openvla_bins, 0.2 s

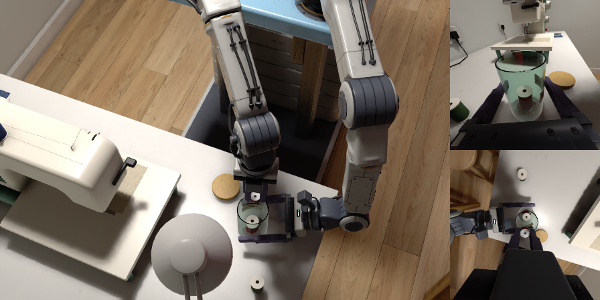R 63 95 1059, 4 50 86, -99 -10 11, 19. L 46 162 1178, -95 10 28, 6 -86 50, 80. Camera 1150, -4 -50 -86

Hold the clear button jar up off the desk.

128 128 128 128 128 128 29 128 128 128 128 128 128 255
